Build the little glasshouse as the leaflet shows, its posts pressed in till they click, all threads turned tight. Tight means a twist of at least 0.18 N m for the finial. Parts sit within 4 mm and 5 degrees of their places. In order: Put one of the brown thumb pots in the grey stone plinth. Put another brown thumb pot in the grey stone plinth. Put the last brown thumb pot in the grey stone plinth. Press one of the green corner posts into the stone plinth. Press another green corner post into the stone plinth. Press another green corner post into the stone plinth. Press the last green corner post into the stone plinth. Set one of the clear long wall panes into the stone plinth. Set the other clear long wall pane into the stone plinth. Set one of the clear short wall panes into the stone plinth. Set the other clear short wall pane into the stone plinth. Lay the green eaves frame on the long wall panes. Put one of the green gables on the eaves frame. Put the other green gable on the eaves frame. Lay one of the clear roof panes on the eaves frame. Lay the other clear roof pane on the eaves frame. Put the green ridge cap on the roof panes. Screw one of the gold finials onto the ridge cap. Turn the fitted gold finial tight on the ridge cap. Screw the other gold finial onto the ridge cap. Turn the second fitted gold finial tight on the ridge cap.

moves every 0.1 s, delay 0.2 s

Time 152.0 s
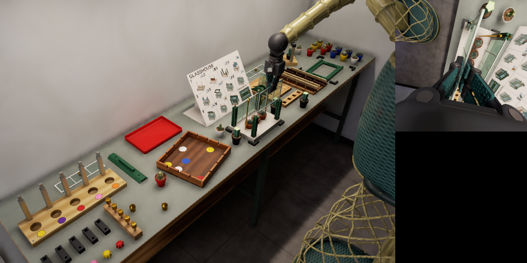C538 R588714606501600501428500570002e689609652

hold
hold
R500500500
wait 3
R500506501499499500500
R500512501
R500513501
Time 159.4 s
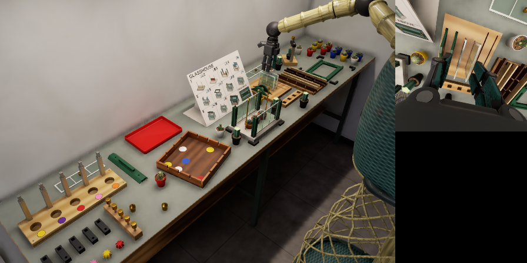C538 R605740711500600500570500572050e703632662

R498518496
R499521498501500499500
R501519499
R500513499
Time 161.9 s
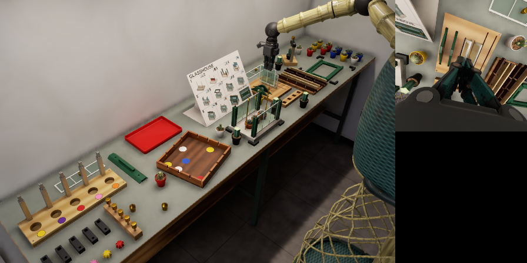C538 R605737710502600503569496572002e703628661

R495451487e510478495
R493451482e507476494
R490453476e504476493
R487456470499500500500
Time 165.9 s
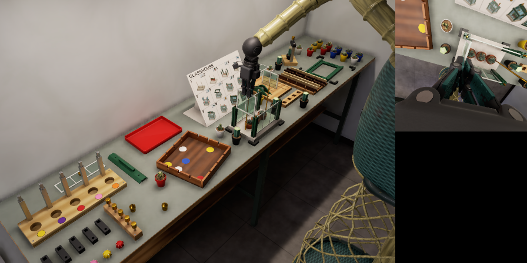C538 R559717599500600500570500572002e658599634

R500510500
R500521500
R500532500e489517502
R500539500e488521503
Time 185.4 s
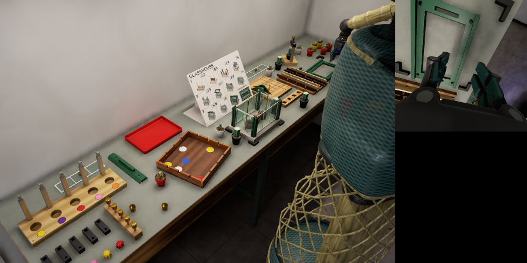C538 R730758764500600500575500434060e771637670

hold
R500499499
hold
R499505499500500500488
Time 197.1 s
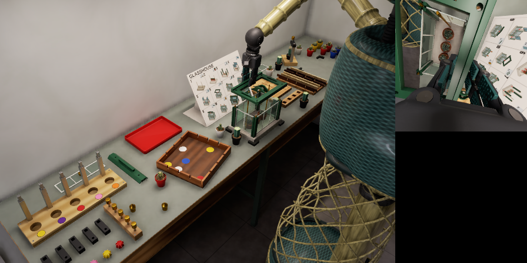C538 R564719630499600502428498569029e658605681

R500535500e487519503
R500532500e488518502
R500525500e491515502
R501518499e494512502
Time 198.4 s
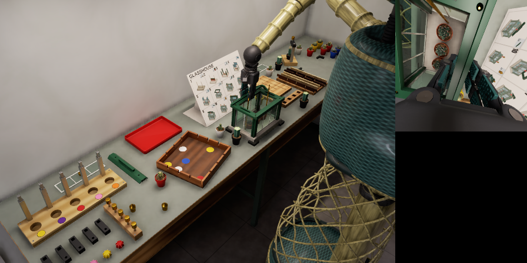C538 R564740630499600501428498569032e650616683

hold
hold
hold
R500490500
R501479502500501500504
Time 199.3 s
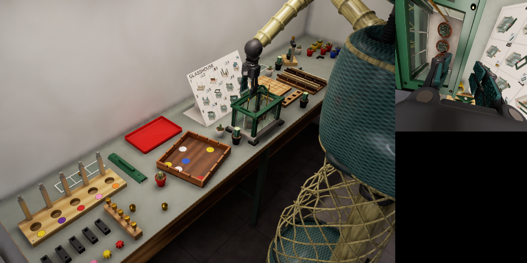C538 R567729635499600502434498575050e658610684

R514497534500519499500e526498507
R512498531500519500500e523498505
R512499528500518500500e521500505
R512500527500518499500e518501504
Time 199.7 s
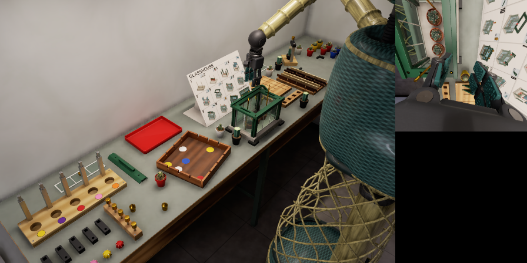C538 R573727650499600501457499590050e671609687

R511502527500519499500e517501504
R510502526500519500500e516500503
R511502526501518500500e516500503
R511502525501518500500e515501503
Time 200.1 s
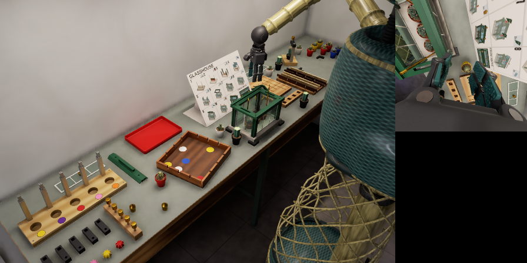C538 R578727662500600500484500599050e679609689

R510503525500519500500e514502503
R510505525500519500500e513503503
R511507525500518500500
R511507525500518500500
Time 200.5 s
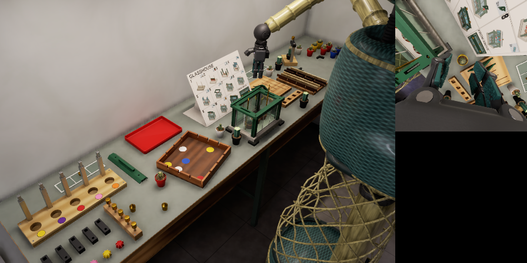C538 R583729673500600500513500599050e685611690

R511509525500518500500
R511511525500519500500e510507503
R511515526500519500500e509510504
R511519526500518500500e506511504
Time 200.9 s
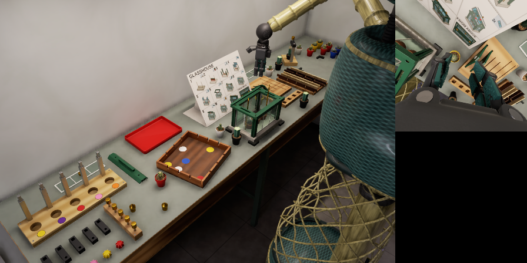C538 R588733684500600500540500592050e690613691

R510526525500518500500e503514505
R509532522500518500500e498516505
R506535515501513500500e494517505
R503534508501508500500
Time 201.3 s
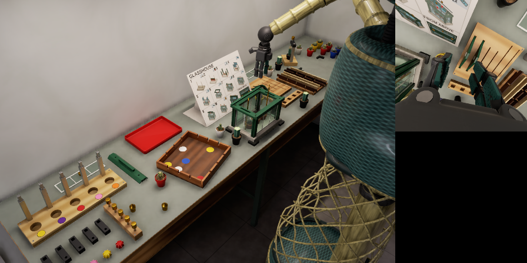C538 R592744695500600499564501577050e692619694

R502529503
R500520500
R499509499
R500503499
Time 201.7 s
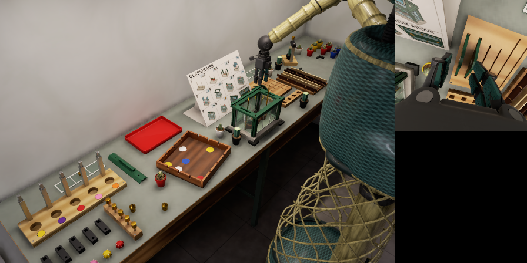C538 R593757698500600500569500572050e688625695

hold
hold
R500507500500500500474
R499516500e494511502
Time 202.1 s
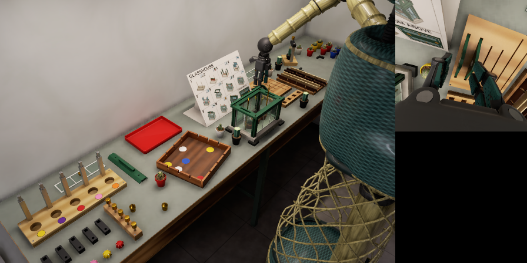C538 R593758698500600500569500572050e687625695

R499523500e491514502
R500525500501501500500e491515502
R500522500
R500516499500500500500
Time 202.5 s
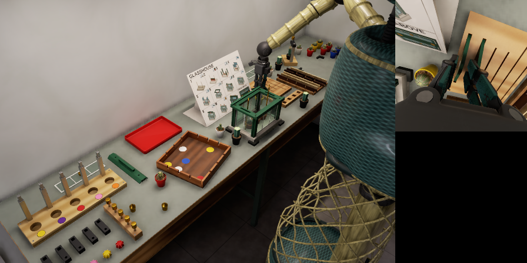C538 R593765698500600500569500572024e685629696

R500509499
hold
hold
R500499499500500500476
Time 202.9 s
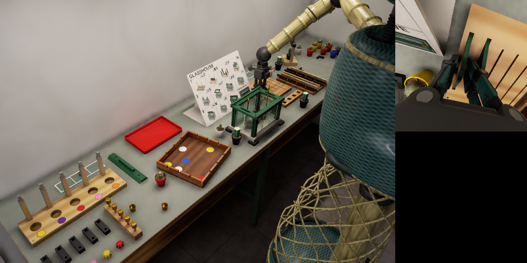C538 R593772698500600500570500572024e682633696

hold
hold
hold
R500498500
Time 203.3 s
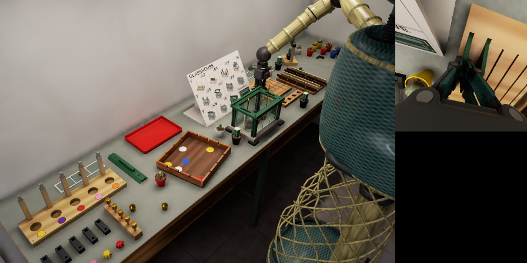C538 R593771698500600500570500572007e682633696

R500489500
R500479500
R500476499e510488499
R500479499
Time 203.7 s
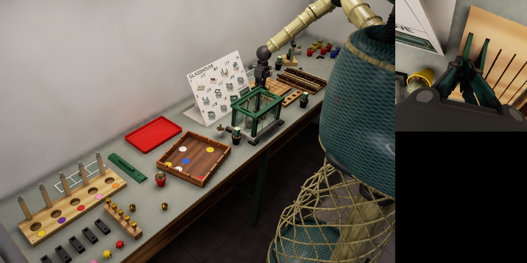C538 R593769698500600500570500572007e683632696

R500487500
hold
hold
hold
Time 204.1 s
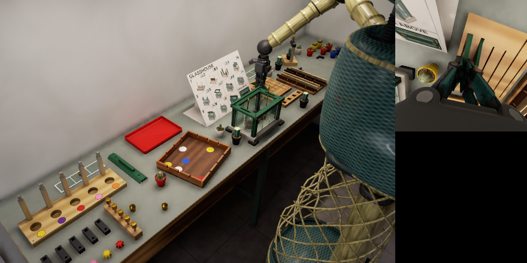C538 R593761698500600500570500572007e686627695

R499490499
R499479498
R498467495e512484497
R497459492e512479495
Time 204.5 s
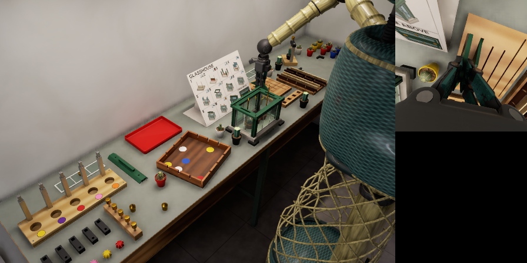C538 R593757698500600500570500572007e687624695

R495454487500500500500e510475493
R493453481e507474492
R491456475e503476492
R489460470e498476491
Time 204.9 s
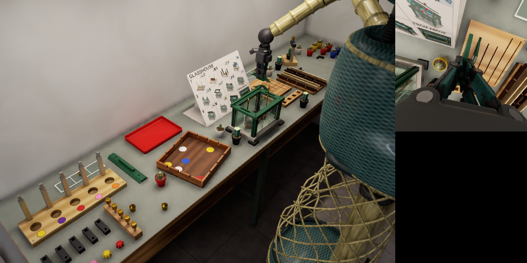C538 R591738692500600501570500572007e692614692

R487465465e493478491
R486468461e490478490
R485473458e486480490
R484477456e483482490
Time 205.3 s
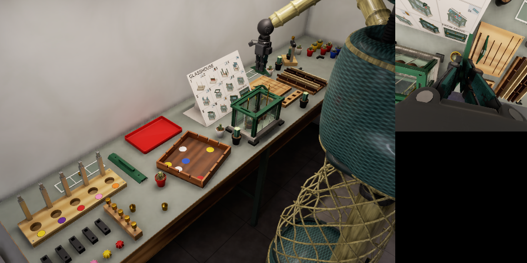C538 R587724680500600501570500572007e691607689

R484481454e479483489
R484485454e477485489
R483488453e474486488
R483489452e472487487
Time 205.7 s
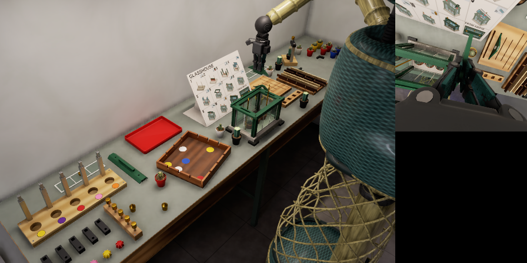C538 R579714658500600501570499572007e680596683

R483492452e471488486
R483493452e469489485
R483495451e468490484
R483496451e466491483
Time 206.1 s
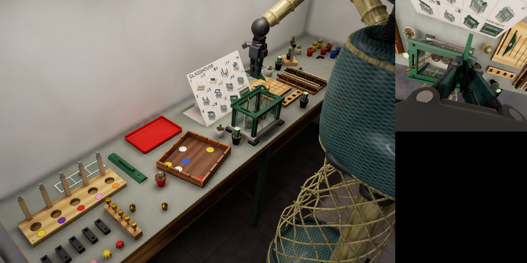C538 R572710637500600501570499572007e667590676

R483499452e465492481
R483500452e465493480
R483503452e464496479
R484506454e464498479
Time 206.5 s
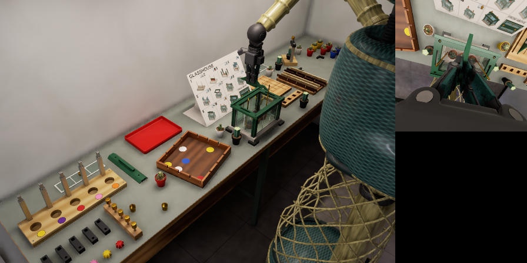C538 R564709616500600501570499572007e651587668

R488514464e468503483
R491519476499500501500e474507488
R496520488e483508494
R499517497e490508498
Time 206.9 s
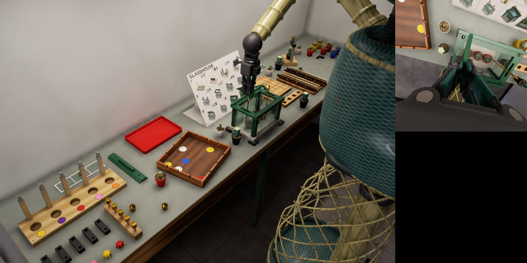C538 R559714601500600501570499572007e639586661

R500510500e495505500
Re499502501
hold
hold
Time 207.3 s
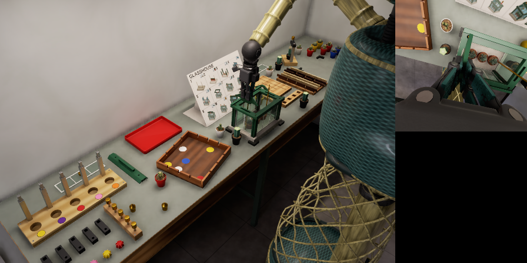C538 R558720599500600500570500572007e633590659

hold
hold
hold
R501500500
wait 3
R499502501501500500500
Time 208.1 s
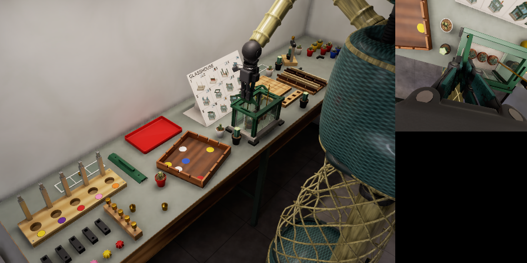C538 R558720599500600500570500572007e633590659

R499504501501500499500
R499510500
R500515500
R500517500e492509501
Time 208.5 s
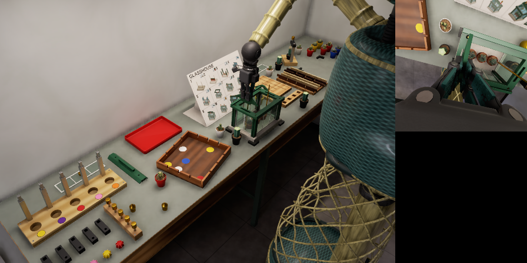C538 R558721599500600501570499572007e632590659

R500516500e492510501
R500515500502500502500e492505497
R499512499503500503500e492500493
R499508498e493499494
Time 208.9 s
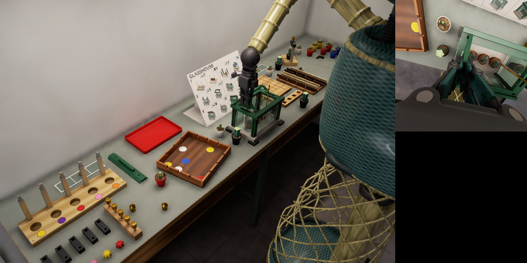C538 R558730600500600502570499572007e628594658

R499504499
R500502501
R501502502
R502502502
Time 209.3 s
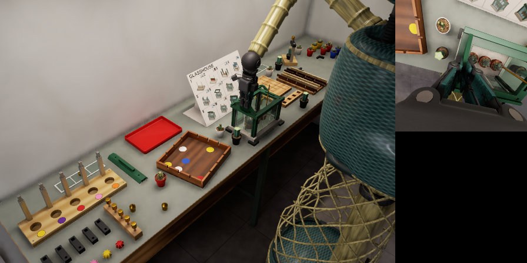C538 R558732599498600503570499572007e626594657

R502502502
hold
R502500501
hold
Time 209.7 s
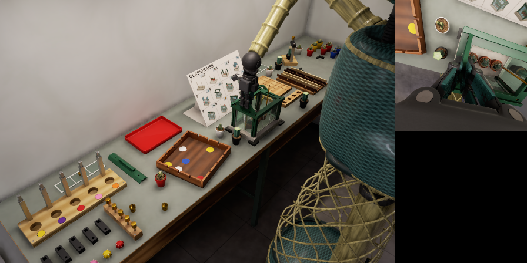C538 R558733600498600503570499572007e626594657

R501500499
R501501498500500499500
R501502497
R500503498499500499500
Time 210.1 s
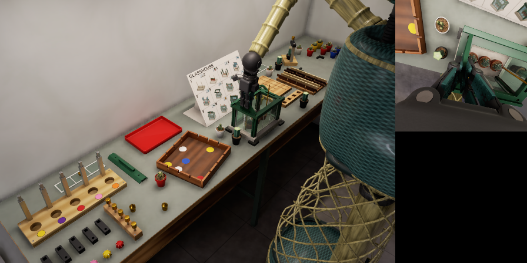C538 R559733599498600503570499572007e626594657

R499503500
R499501501499500499500
hold
hold
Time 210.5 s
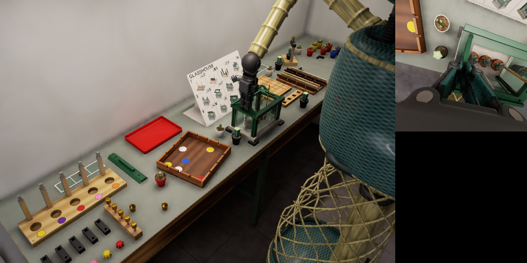C538 R558734599500600502570499572007e626595657

hold
R499502500
R499504500499500499513
R499503500
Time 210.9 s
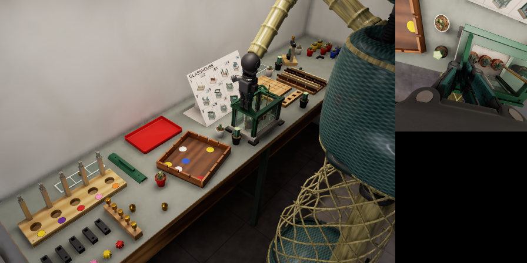C538 R558734599500600502570499572007e625596658

R500501500
hold
hold
hold
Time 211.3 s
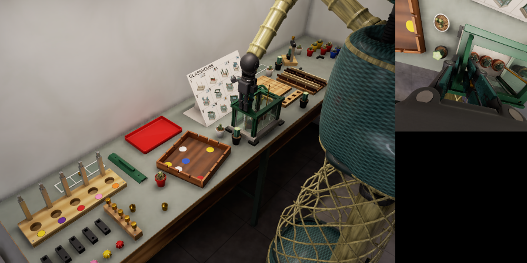C538 R558735599501600501570499572020e625597658

hold
R500491500
R500479500500500500529e511490502
R500466500e518485503
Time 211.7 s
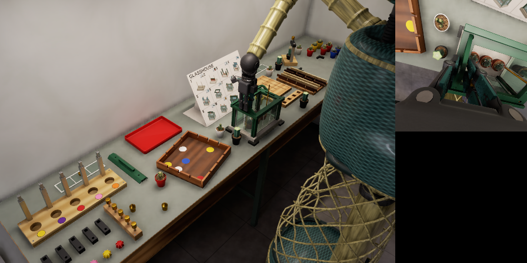C538 R558734599501600501570499572020e626596658

R502460504e523482504
R507465519e532484512
R513475534e539491520
R518486544e542497524
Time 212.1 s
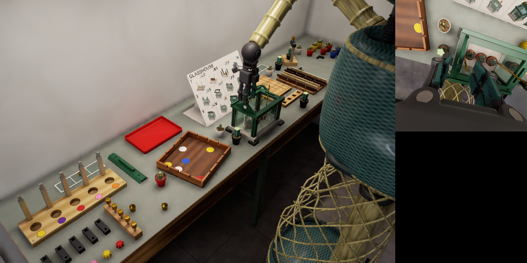C538 R559718603500600501570499572049e636589661

R519493547e541502524
R519497548e539504523
R518500547e538506521
R518501547e537507519
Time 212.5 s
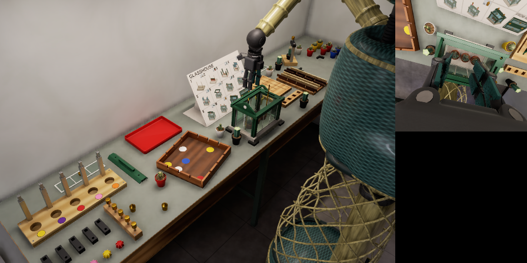C538 R568714623500600500570500572049e655589671

R519502548e537508517
R519502548e536508516
R519504547e534510515
R518506547e533511514
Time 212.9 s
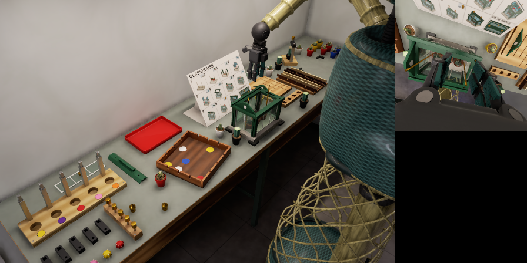C538 R576715644500600500569500572049e671593679

R518507547500500500500e531512512
R518508547e530513511
R518510547e527514510
R518513546e524515509
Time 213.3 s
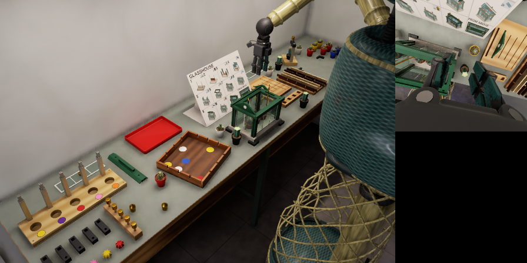C538 R583717663500600500570500572049e682597684

R517516545e522515509
R517520544e518516508
R517524542e515518508
R515528539e510520508
